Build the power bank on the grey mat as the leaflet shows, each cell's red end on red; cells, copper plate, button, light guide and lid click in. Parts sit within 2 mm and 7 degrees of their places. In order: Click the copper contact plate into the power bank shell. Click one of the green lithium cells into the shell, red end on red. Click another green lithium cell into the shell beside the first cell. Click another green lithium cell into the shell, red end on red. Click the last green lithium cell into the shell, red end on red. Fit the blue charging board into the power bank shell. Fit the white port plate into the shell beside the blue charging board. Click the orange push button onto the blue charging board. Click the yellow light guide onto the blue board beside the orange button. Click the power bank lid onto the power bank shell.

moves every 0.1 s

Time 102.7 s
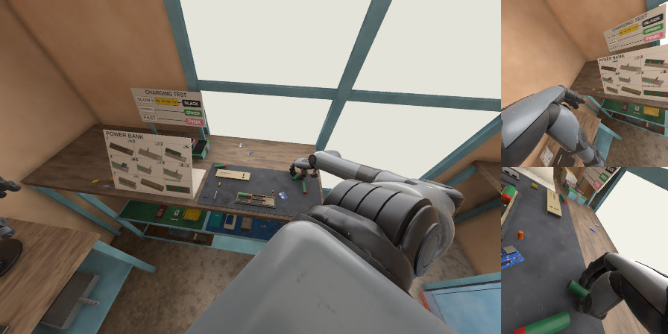C549 R562675387501600499433501574025t517526624i525568625m506568625r487540567e597584295 L383572287500600500569500428096t517513622i529394623m506393625r482393621e382565188 E456549

Rm500495500
Rt500504500i500495500m500495500
Rt500504500i500495500m500495500
Rt500504500i500495500m500495500
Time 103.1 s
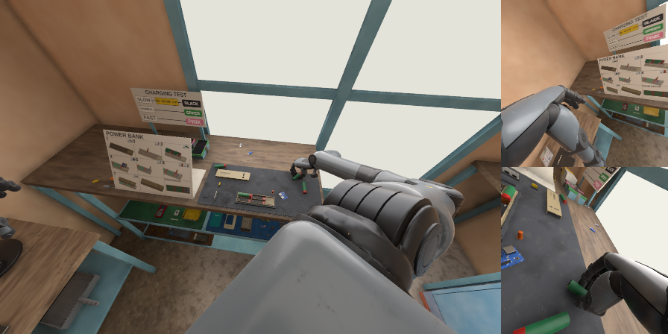C549 R562675387501600499433501574015t517530624i525562625m506562625r487540567e597584295 L383572287500600500569500428096t517513622i529394623m506393625r482393621e382565188 E456549

Rt500502499i500499499m500499499
Rt501508497i500497498m500497498r500500498
Rt501514495i500494498m500494497r500500497
Rt501515495i499493498
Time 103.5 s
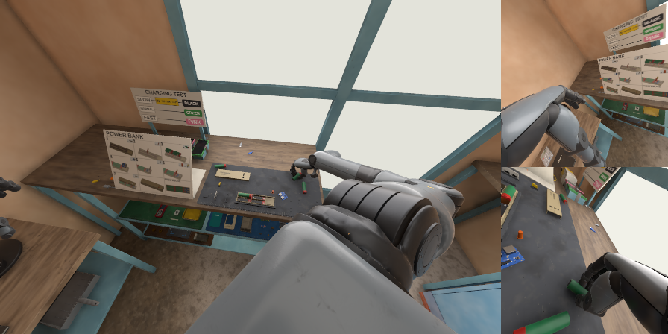C549 R562676387501600499433501574013t517532623i525562624m506562624r487540564e597584295 L383572286500600500569500428096t517513622i529394623m506393625r482393621e382565188 E456549

Rt501514496m500493497r500500497
Ri499492498r500500497
Rr500500497
Rr500500497
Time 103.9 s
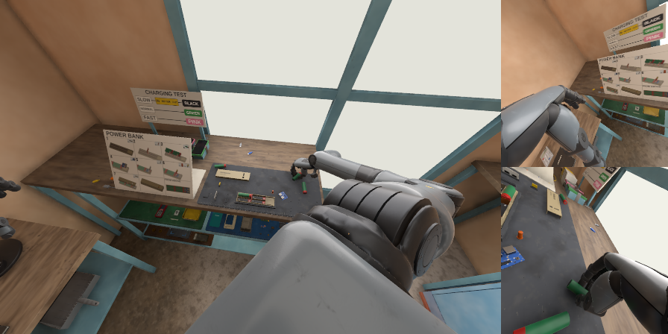C549 R562675387501600499433501574013t517532623i525562625m506562624r487540561e597584295 L383572287500600500569500428096t517513622i529394623m506393625r482393621e382565188 E456549

R500498500
R500490500r500501497
R499480499
R493468496500502500500
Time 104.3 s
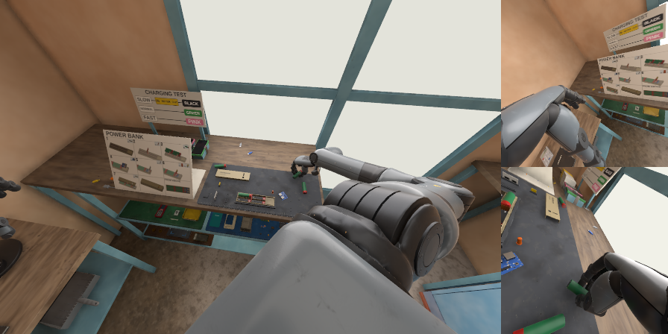C549 R562670386500600499433501574013t517532623i525562625m506562624r487541558e599581294 L383572286500600500569500428096t517513622i529394623m506393625r482393621e382565188 E456549

R485461492501506500500r500501499
R472472485502510499500e508499478
R461490479503514500500e496529468
R454498477504517500500e483551461
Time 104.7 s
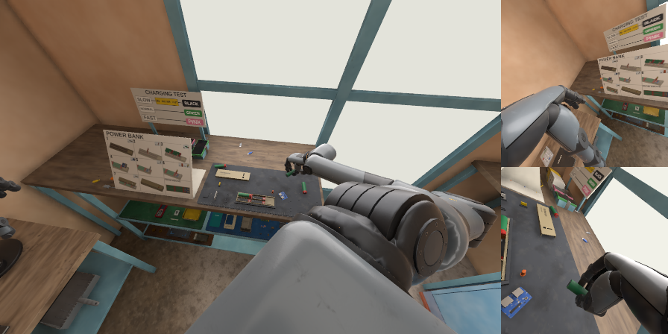C549 R548660379501600502447498585013t517532623i525561625m506562624r487542557e602582285 L383572287500600500569500428096t517513622i529394623m506393625r482393621e382565188 E456549

R449500475505518500500
R446500474505520500500
R445500473505520501500
R445500472505520501500
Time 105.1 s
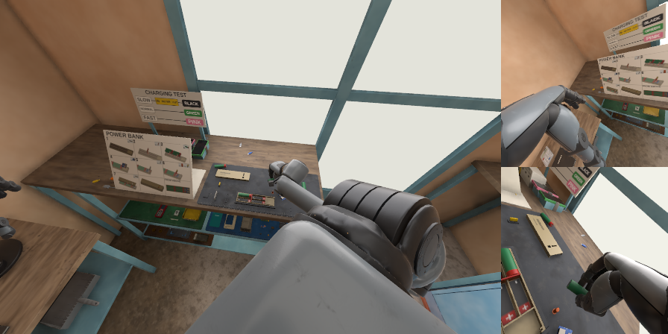C549 R525660368502600509474492596013t517532623i525561625m506562624r487542557e585606268 L383573287500600500569500428096t517513622i529394623m506393625r482393621e382565188 E456549

R445500472505520501500
R445500472505519501500e448527479
R445501472504519501500e465516497
R450506475504517502500e480510513
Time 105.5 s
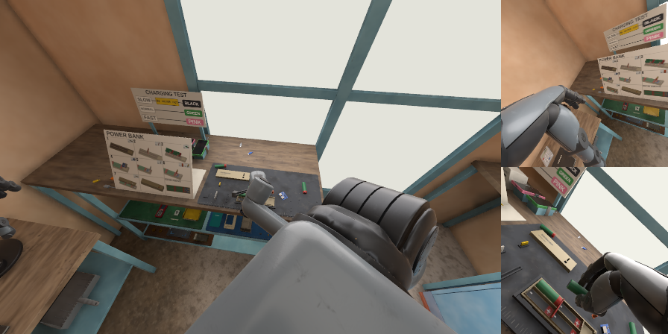C549 R501660356503599516503484599013t517532623i525561625m506562624r487542557e565619260 L383573287500600500569500428096t517513622i529394623m506393625r482393621e383565188 E456549

R459515480504514502500e484508516
R473520487503510501500e488506512
R487519494501505501500e495503509
R497515498
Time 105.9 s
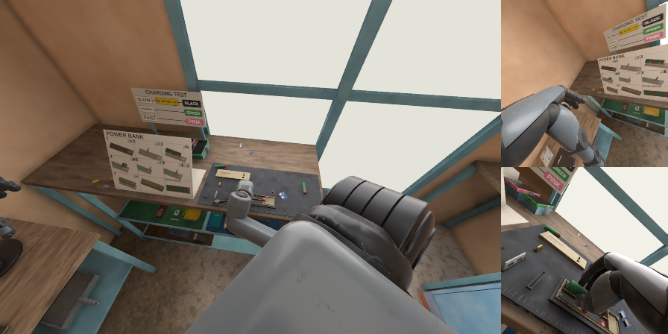C549 R492668351504598519516481597013t517532623i525561625m506562624r487542557e559621265 L383573286500600500569500428096t517513622i529394623m506393625r482393621e383565188 E456549

R500507499
hold
hold
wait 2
R500501500500499501500
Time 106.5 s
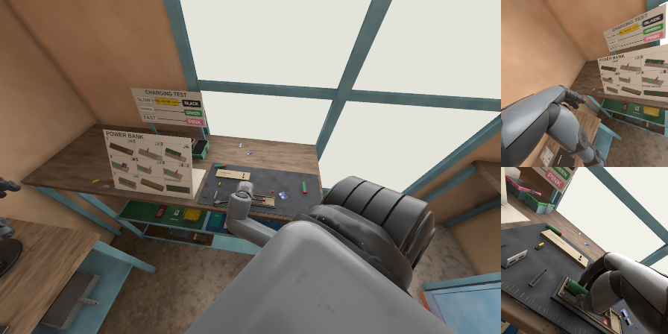C549 R491669351503598519516481597013t517532623i525561625m506562624r487542557e559621266 L383572287500600500569500428096t517513622i529394623m506393625r482393621e383565188 E456549

R500503500500498502500
R500505499501498503500
R500506499501498503500
R500505499
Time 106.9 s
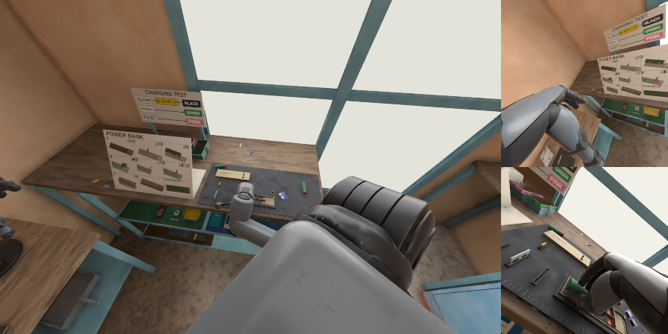C549 R491671351499598519513481597013t517532623i525561625m506562624r487542557e561620265 L383572287500600500569500428096t517513622i529394623m506393625r482393621e382565188 E456549

R500504500
R500503500
R500503500
R502502500
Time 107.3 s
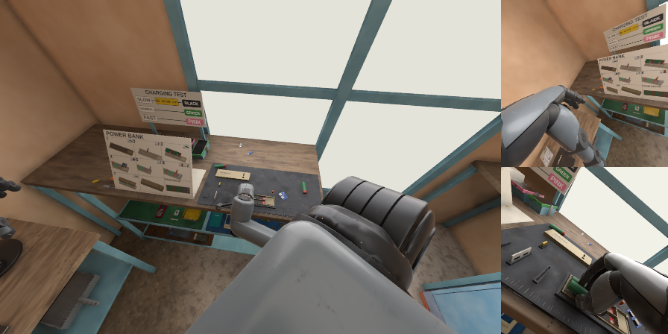C549 R491672351499598520513481597013t517532623i525561625m506562624r487542557e561620265 L383572287500600500569500428096t517513622i529394623m506393625r482393621e383565188 E456549

R503502499
R503503500
R502503501
R501504501
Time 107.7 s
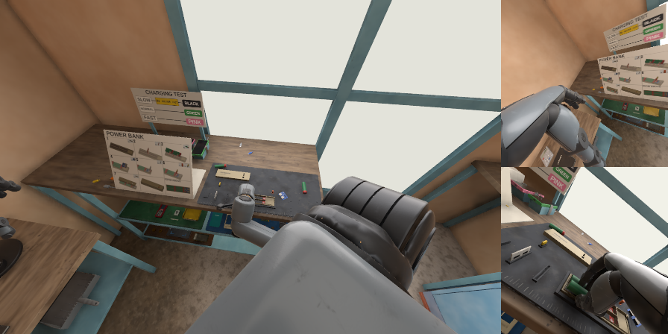C549 R492673351499598520513481597013t517532623i525561624m506561624r487542557e562620265 L383572287500600500569500428096t517513622i529394623m506393625r482393621e383565188 E456549

R500505500
Rt503515496m500495499r500501499
hold
R501505501
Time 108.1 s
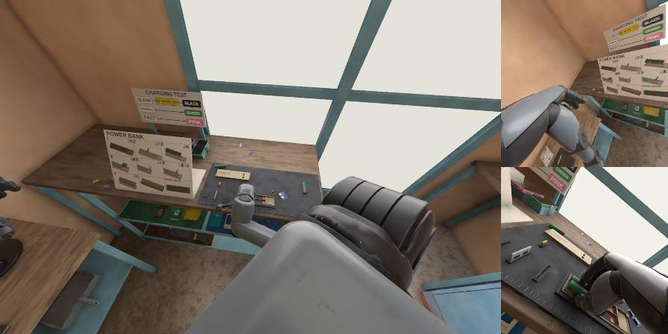C549 R491673351499598520513480597012t517532623i525560624m506560624r486543556e561620265 L383572287500600500569500428096t517513622i529394623m506393625r482393621e382565188 E456549

hold
R500500501500500500500
hold
R500501501
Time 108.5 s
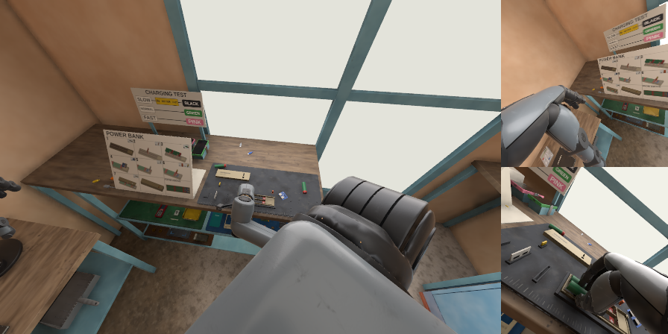C549 R491673351499598520513480597012t517532624i525560624m506561624r486543556e562620265 L383572287500600500569500428096t517513622i529394623m506393625r482393621e383565188 E456549

hold
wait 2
Rt502514496i500494498m500496498
Rt501506498i500497499m500498499
Rt500499500i500501500m500501500
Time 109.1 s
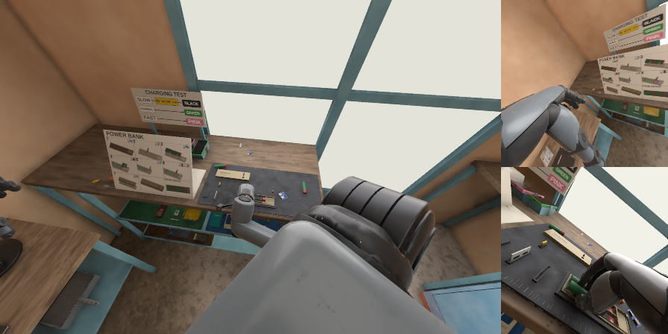C549 R491673351499598520513480597013t517531624i525561624m506561624r486543556e562620265 L383572287500600500569500428096t517513622i529394623m506393625r482393621e382565188 E456549

Rt500499500
Rt500499500i500502500m500502500
Rt500498500i500503500m500503500
Rt500496500i500505501m500505501
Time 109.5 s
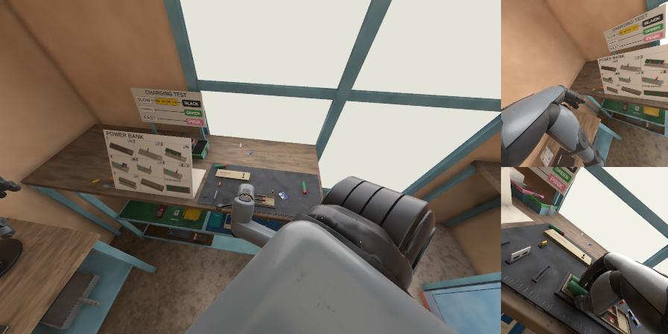C549 R491673351499598520513480597016t517529624i525561624m506562624r486543556e562620265 L383572287500600500569500428096t517513622i529394623m506393625r482393621e382565188 E456549

Rt500497500i501506501m500505501
Ri501506501m500506501
Ri501506501
Ri501506501m500505501
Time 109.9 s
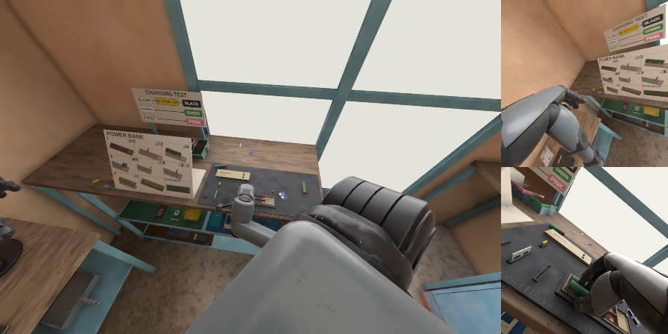C549 R491673351499598520513480597021t517526624i525564624m506565624r486543556e562620265 L383572287500600501569500428096t517513622i529394623m506393625r482393621e382565188 E456549

R500497503496501500500i501506501
R500490504490501500500i501507501m500504502
R499486501487501500500i500504501m500501501
R497486495487502499500i500499500m500498500r500499504
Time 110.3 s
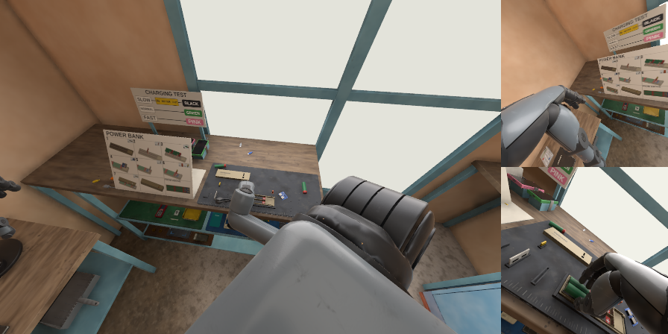C549 R491669351499600509515492599027t517526624i526570625m506569625r486543556e559621266 L383572286500600500569500428096t517513622i529394623m506393625r482393621e382565188 E456549

R496493492491501499500i500497500r500497506e493502505
R497502492t500501500r500498507e501500505
R498508495r500499506e504499503
R499511498r500500504e502500501
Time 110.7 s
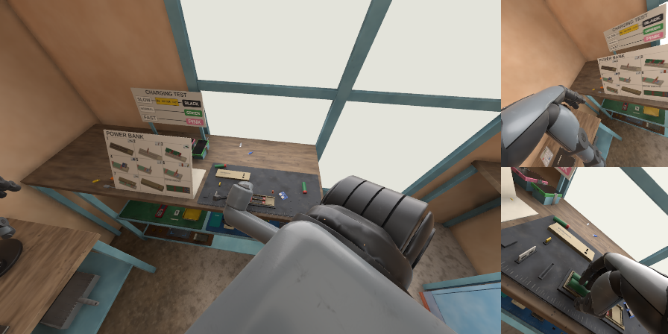C549 R490669348500600501516499599024t517527624i525567625m506567625r487540564e558622268 L383572287500600500569500428096t517513622i529394623m506393625r482393621e383565188 E456549

R500509500r500500503
hold
Rm500499500
Ri500499499
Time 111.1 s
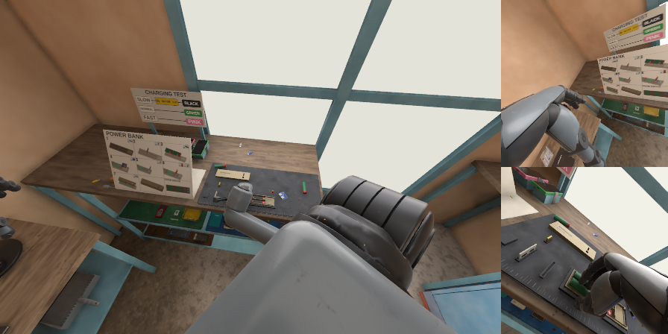C549 R490671348500600501516499599024t517527624i525567625m506568625r487540566e558622268 L383572287500600500569500428096t517513622i529394623m506393625r482393621e382565188 E456549

Rm500498500
R500503499
R500505499i500499500m500497500
hold
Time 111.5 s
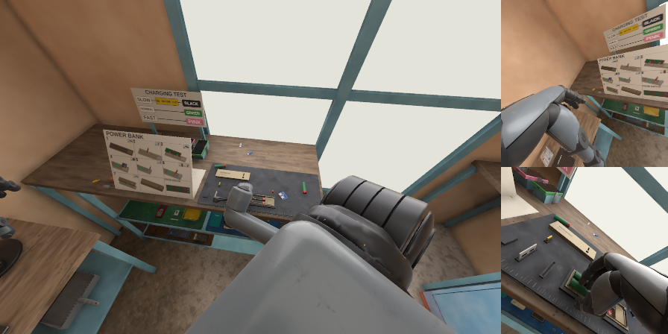C549 R490671348500600502516498599023t517527624i525566624m506567624r487540566e558622268 L383572287500600500569500428096t517513622i529394623m506393625r482393621e382565188 E456549

hold
hold
R500495499t500498500i500502500m500499500
R500485500
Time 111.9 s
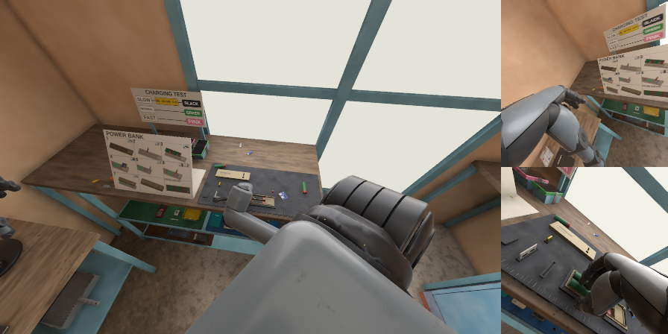C549 R490669348500600501516499599024t517526624i525567624m506566625r487540566e558622268 L383572286500600500569500428096t517513622i529394623m506393625r482393621e382565188 E456549

R496473509
R490469519500498500500m500501500
R483478534500496500500m500502500e483503533
R478492547500494500500
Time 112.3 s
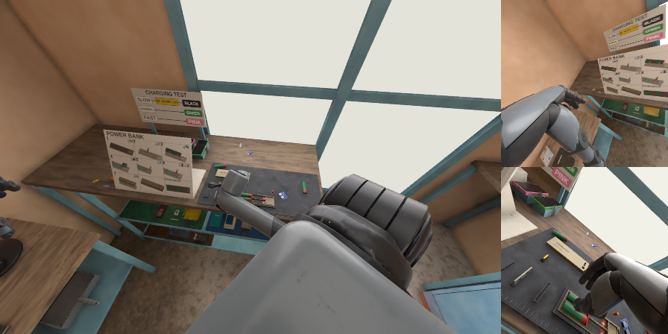C549 R485659359500600501512499599026t517525624i525568624m506568624r487540566e553623276 L383572287500600501569500428096t517513622i529394623m506393625r482393621e382565188 E456549

R475499553500494500500
R474500553500494500500
R475499553500494500500
R475499552500494501500
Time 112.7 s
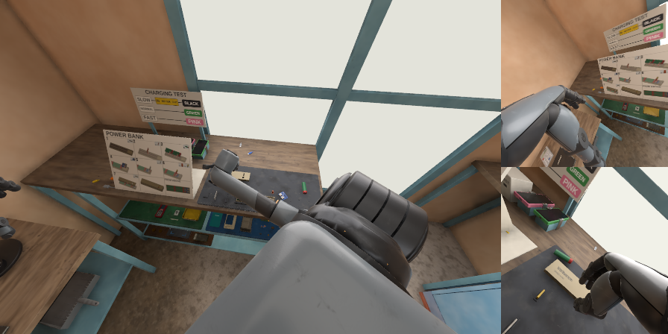C549 R474659382500600500503500600026t517525624i525568624m506568624r487540567e541621294 L383572286500600500569500428096t517513622i529394623m506393625r482393621e383565188 E456549

R475499551501494501500e474484541
R476500550501494500500
R479505545501495500500
R482511536501496501500
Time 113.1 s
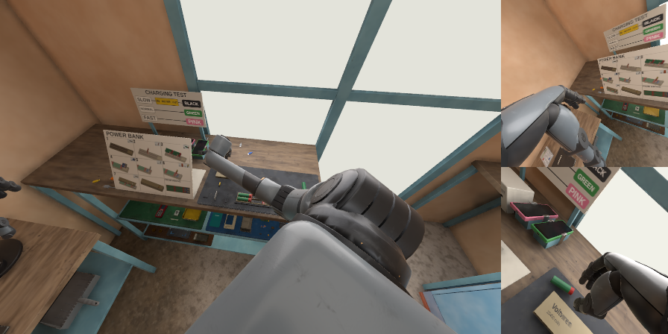C549 R464661403500600500495500600026t517525624i525568624m506568624r487540567e529614311 L383573286500600500569500428096t517513622i529394623m506393625r482393621e383565187 E456549

R490515522
R496515509
R499510501501499500500
hold
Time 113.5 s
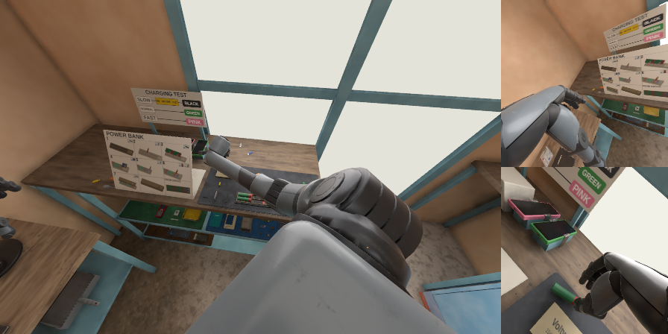C549 R462665407500600500493500600026t517525624i525568624m506568624r487540567e524611315 L383573287500600500569500428096t517513622i529394623m506393625r482393621e383565188 E456549

hold
hold
hold
R497510499t500502500i500498500m500498500
R493520499500499500500t500505499i500499500
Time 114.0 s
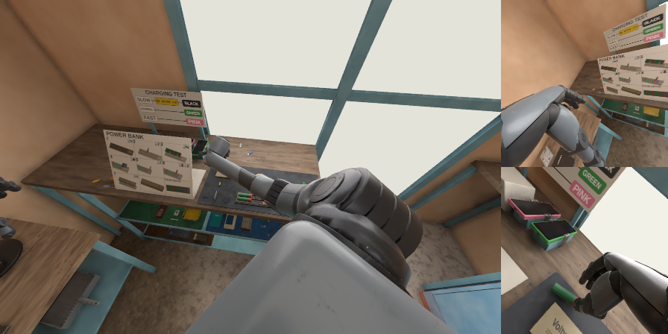C549 R461667407500600501493499600026t517525624i525568624m506568624r487540567e523611314 L383573287500600500569500428096t517513622i529394623m506393625r482393621e382565188 E456549

R494523499t500502500
R497519499t500504499i500499500m500498499
R499511499t501509498i500496499m500496499r500500497
Rt500499500i500499500m500500501r500500501
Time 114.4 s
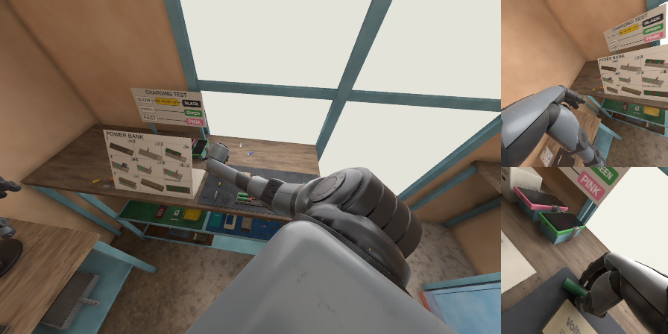C549 R460675406500600500492500600018t517531623i525566624m506565624r487540566e520610314 L383573286500600500569500428096t517513622i529394623m506393625r482393621e383565188 E456549

Rm500501501r500500501
Rt500494502
Rt500497501
Rt500499500
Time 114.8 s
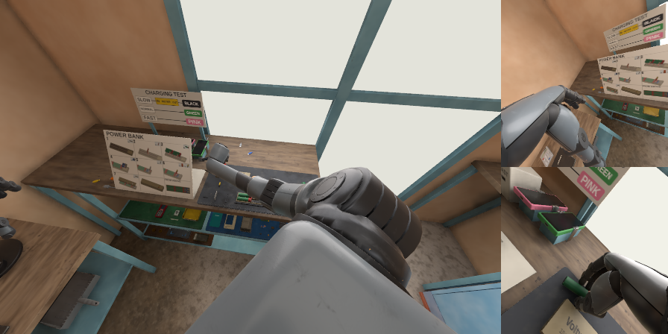C549 R460675406500600500492500600022t517527624i525566624m506566625r487540567e520610314 L383573287500600500569500428096t517513622i529394623m506393625r482393621e382565188 E456549

hold
hold
Rt500502500i500499500m500498500
Rt500505500i500496500m500495500
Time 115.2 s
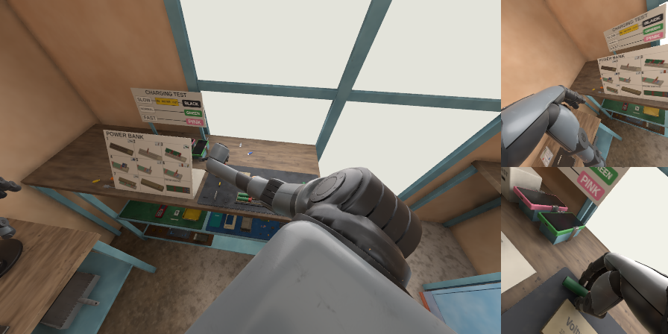C549 R460675406500600500492500600022t517527623i525566624m506566625r487540567e520610314 L383573287500600500569500428096t517513622i529394623m506393625r482393621e383565188 E456549

Rm500495500
Rt500505500i500496500m500494500
Rt500499500i500496500m500499499
Ri500496500m500500499
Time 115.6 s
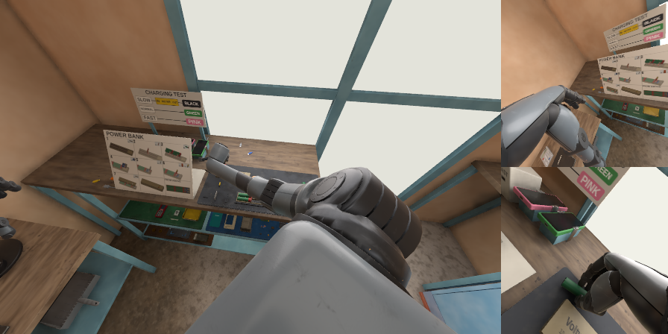C549 R460675407500600501492499600015t517530624i525561625m506561625r487540567e520610314 L383573287500600500569500428096t517513622i529394623m506393625r482393621e383565188 E456549

Rt500504499i500500499m500497499
Rt501512497i500498499m500494498r500500498
Rt502517495i500496498m500492497r500500497
Rt502517495i499493498m500491497
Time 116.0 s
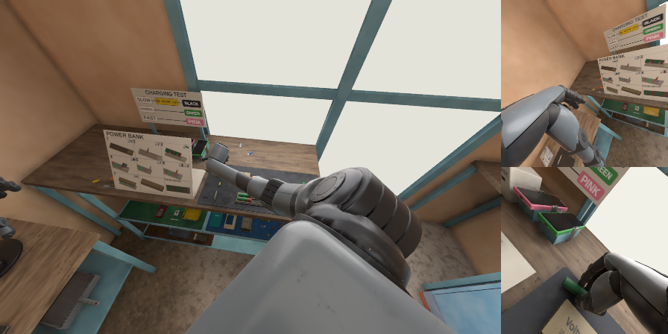C549 R460675407500600501492500600012t517532623i525561624m506561625r487540565e520610314 L383573287500600500569500428096t517513622i529394623m506393625r482393621e383565188 E456549

Rr500500497
Rt501515496m500491496r500500497
Rr500500497
Rr500500497
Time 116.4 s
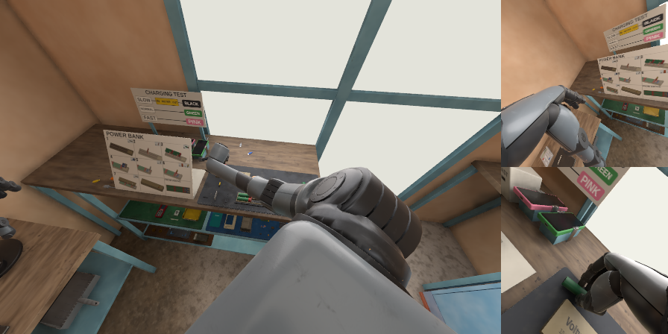C549 R460675407500600501492499600011t517532624i525561624m506560625r487540561e520610314 L383573287500600500569500428096t517513622i529394623m506393625r482393621e383565188 E456549

R500500500
R500493500t501515495r500501497
R500484500
R504471497
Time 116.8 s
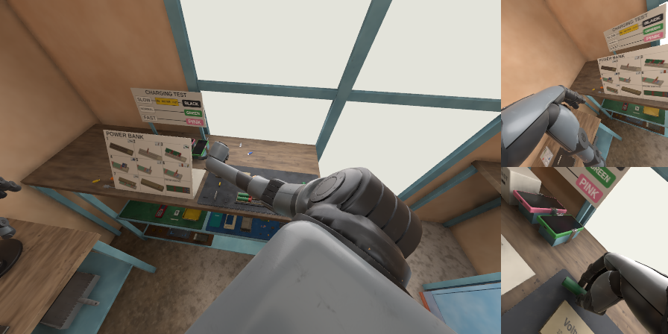C549 R460672406500600500492500600011t517533624i525561624m506560625r487541558e521610314 L383573286500600500569500428096t517513622i529394623m506393625r482393621e383565188 E456549

R510461491500501500500r500501499
R522469478500503500500
R534485466499505500500e538518476
R541496461499506500500
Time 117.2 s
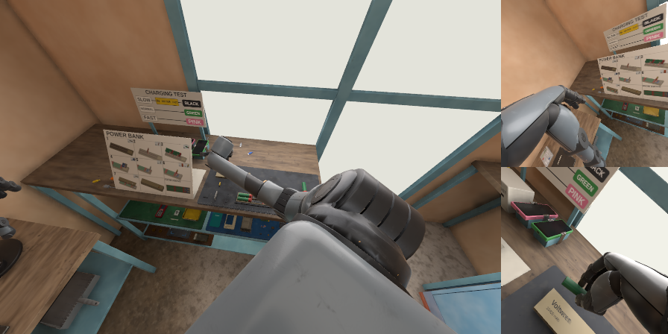C549 R469660398500600501496499600011t517533623i525561624m506560625r487542557e533616308 L383573287500600500569500428096t517513622i529394623m506393625r482393621e383565188 E456549

R542499459500505499500
R542500459499505499500
R542501459499506500500
R541501459499506500500e536503460
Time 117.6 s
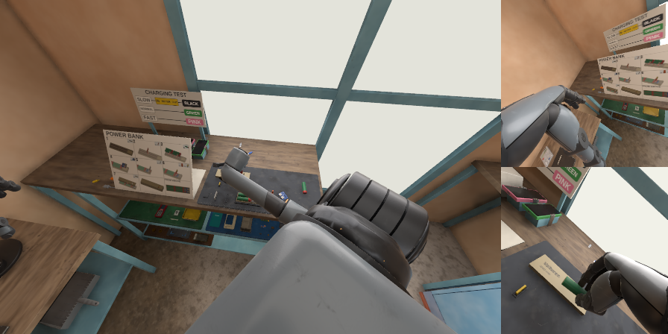C549 R486660380499600501504499600011t517533623i525561624m506560625r487542557e549621291 L383572287500600500569500428096t517513622i529394623m506393625r482393621e382565188 E456549

R542500458499506499500
R542500459500505499500
R541502460500505500500
R535510466499505500500
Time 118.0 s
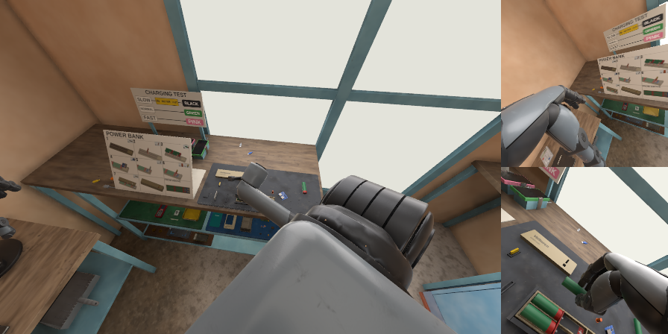C549 R504660362500600501512499599011t517533623i525561624m506560625r487542557e564620272 L383573287500600500569500428096t517513622i529394623m506393625r482393621e382565188 E456549

R526519474499504500500e519491471
R515522484
R506519494
R501512499
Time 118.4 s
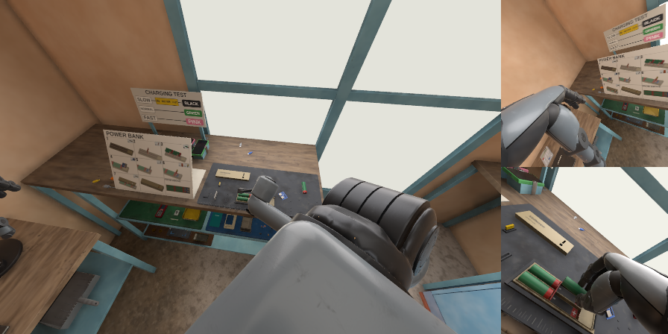C549 R512668354500600500515500599011t517533623i525561624m506560625r487542557e569617263 L383572287500600500569500428096t517513622i529394623m506393625r482393621e382565188 E456549

hold
hold
hold
hold
